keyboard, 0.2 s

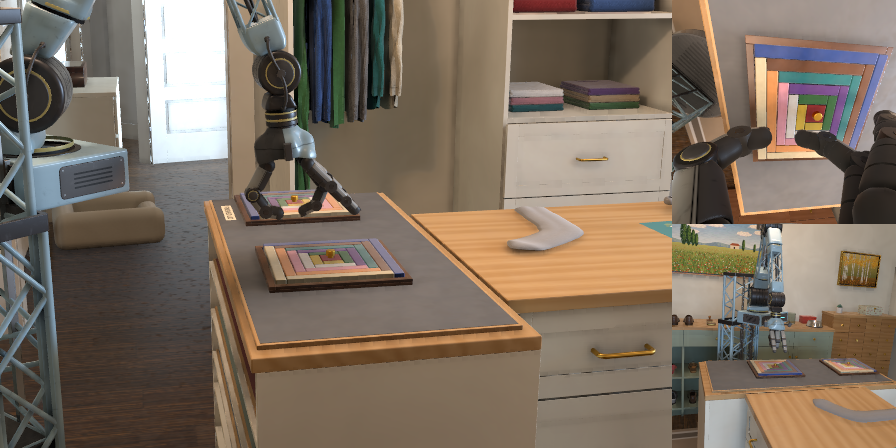R -85 459 1768, 9 100 1, 98 -9 18, 27, tips 0 -27 158, 30 117 163, 0 24 160, -30 118 163. Base. Camera 575, 0 26 97, 100 0 0

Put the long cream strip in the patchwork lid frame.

> d30 r32 w13 j2 z19 thumb 0 -4 1 index 0 1 -1 middle 0 5 0 ring 0 2 -2
